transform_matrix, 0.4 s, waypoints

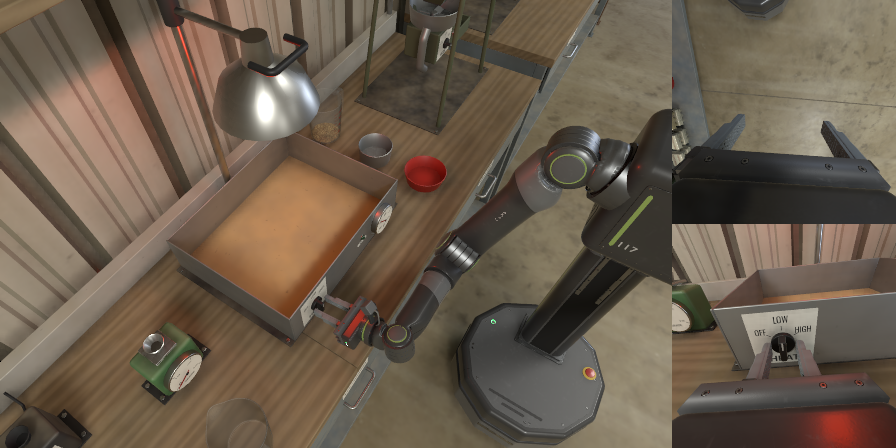R 489 -570 953, -1 -97 -26, -100 1 0, 34. L 641 234 955, 0 0 -100, 0 100 0, 110. Camera 853 -257 1953, -47 -35 -81, -56 83 -3
right matrix: 0.001 -1.000 -0.011 0.489 -0.256 0.010 -0.967 -0.570 0.967 0.003 -0.256 0.953; gripper: 0.034
left matrix: -1.000 0.000 -0.002 0.641 0.000 1.000 0.002 0.234 0.002 0.002 -1.000 0.955; gripper: 0.110

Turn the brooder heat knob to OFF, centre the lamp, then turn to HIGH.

right matrix: 0.004 -1.000 0.001 0.488 -0.257 -0.002 -0.966 -0.571 0.966 0.003 -0.257 0.954; gripper: 0.000
left matrix: -1.000 0.000 -0.001 0.641 0.000 1.000 0.001 0.234 0.001 0.001 -1.000 0.954
